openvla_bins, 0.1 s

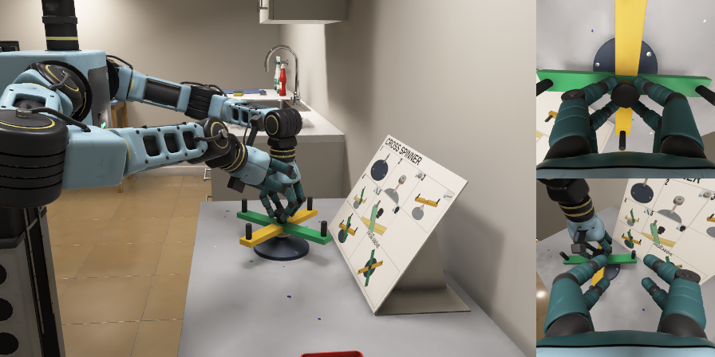R 15 4 935, 55 30 78, 77 19 -61, 46, tips 19 -31 131, 19 31 131, -19 31 131, -19 -31 131. L 34 83 1137, 0 96 29, -80 -18 57, 18, tips 19 16 130, 19 -18 130, -19 -16 130, -19 15 129. Base. Camera 502, 1 -96 -29

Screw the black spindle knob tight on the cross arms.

128 128 128 128 128 128 105 128 128 128 128 128 128 128 128 128 128 128 128 128 128 128 128 166 139 7 128 128 128 128 128 128 128 128 128 128 128 128 128 128 128
